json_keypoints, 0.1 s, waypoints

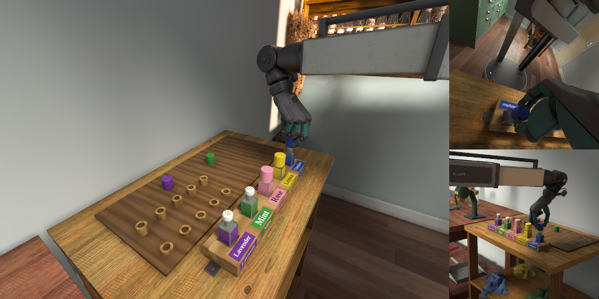R 623 -144 113, 12 -7 -99, -90 42 -14, 23, tips 15 28 122, 24 67 123, 6 66 122, -8 28 64, -17 31 56. Camera 498 428 367, 47 -75 -46, -85 -52 -2
{"arm": {"points": [608.9, -135.5, 232.2, 642.1, -153.2, 116.2, 603.5, -135.1, 110.4], "thumb": [15.2, 28.2, 121.8], "index": [24.1, 66.5, 122.7], "middle": [6.3, 66.0, 122.3], "ring": [-7.8, 28.3, 64.5], "little": [-16.7, 31.0, 56.5]}}

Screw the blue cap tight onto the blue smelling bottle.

{"arm": {"points": [607.1, -135.4, 219.5, 635.8, -150.4, 103.1, 609.7, -138.1, 98.7], "thumb": [15.7, 38.6, 118.8], "index": [23.2, 60.7, 121.6], "middle": [6.1, 60.8, 120.6], "ring": [-8.0, 28.4, 63.6], "little": [-16.1, 31.0, 57.8]}}
